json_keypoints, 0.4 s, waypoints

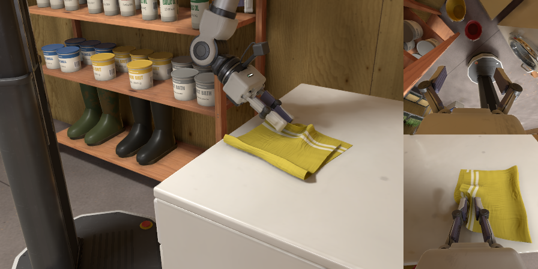R 486 -378 880, 56 -63 -54, -74 -67 1, 16. L 564 247 986, 0 0 -100, 0 -100 0, 96. Camera 214 -1146 1252, 12 89 -44, 99 -16 -4
{"right": {"points": [419.1, -303.3, 945.3, 499.6, -366.4, 880.0, 472.8, -390.5, 880.2]}, "left": {"points": [564.4, 247.1, 1106.2, 564.3, 189.3, 986.1, 564.2, 305.3, 986.3]}}

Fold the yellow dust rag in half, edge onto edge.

{"right": {"points": [420.2, -306.4, 947.7, 501.3, -368.7, 882.3, 474.5, -392.8, 882.0]}, "left": {"points": [564.0, 248.1, 1106.1, 563.9, 190.3, 986.0, 563.9, 306.3, 986.2]}}
